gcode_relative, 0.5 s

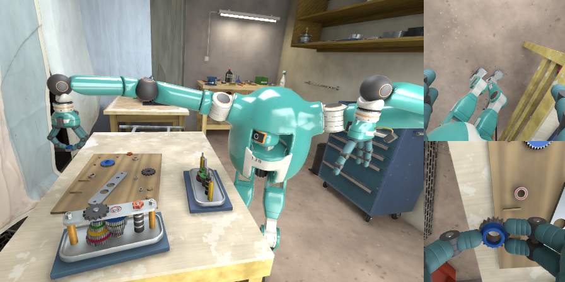R 415 -736 140, 1 0 -100, -35 94 -1, 22, tips 0 -21 130, 12 18 131, -12 18 131. L 359 231 217, 0 0 -100, 69 -73 0, 126, tips 0 75 145, 12 -74 147, -12 -74 147. Base. Camera 1054 -78 503, -92 -17 -36, -21 97 7

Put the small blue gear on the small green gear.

T1 G91 G1 X0.0 Y0.0 Z0.0 A0.0 B0.0 C0.0 S6.9
T1 M100 (index) 0.0 -0.2 -0.9
M100 (base) -107.0 -40.5 -4.7
